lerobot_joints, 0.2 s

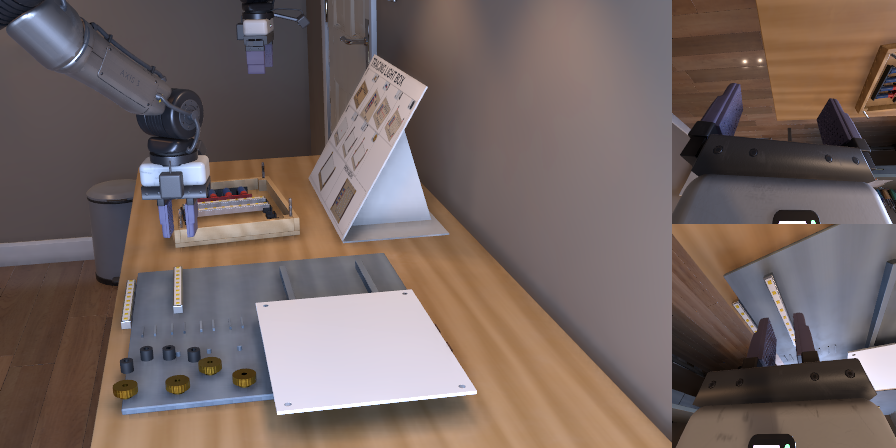R joints 19 71 -79 119 36 -56 -32, 227 -357 99, 0 0 -100, 100 10 0, 25. L joints 71 91 -121 135 51 -57 56, 223 405 230, 0 0 -100, 0 -100 0, 94. Torso joints 640. Base. Camera 595 -1625 521, -10 95 -31, 100 9 -3
{"right_j1.pos": 19.3, "right_j2.pos": 70.6, "right_j3.pos": -79.2, "right_j4.pos": 118.9, "right_j5.pos": 36.2, "right_j6.pos": -55.7, "right_j7.pos": -32.0, "right_grip.pos": 26, "left_j1.pos": 71.3, "left_j2.pos": 90.8, "left_j3.pos": -120.7, "left_j4.pos": 134.8, "left_j5.pos": 50.7, "left_j6.pos": -57.4, "left_j7.pos": 56.2, "left_grip.pos": 100, "t1.pos": 640.0, "forward.pos": 0.0, "left.pos": 0.0, "turn_left.pos": 0.0}

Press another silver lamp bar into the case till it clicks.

{"right_j1.pos": 19.8, "right_j2.pos": 72.2, "right_j3.pos": -80.9, "right_j4.pos": 114.1, "right_j5.pos": 38.4, "right_j6.pos": -50.2, "right_j7.pos": -43.2, "right_grip.pos": 26, "left_j1.pos": 71.3, "left_j2.pos": 90.8, "left_j3.pos": -120.7, "left_j4.pos": 134.8, "left_j5.pos": 50.7, "left_j6.pos": -57.4, "left_j7.pos": 56.2, "left_grip.pos": 100, "t1.pos": 639.9, "forward.pos": 0.0, "left.pos": 0.0, "turn_left.pos": 0.0}
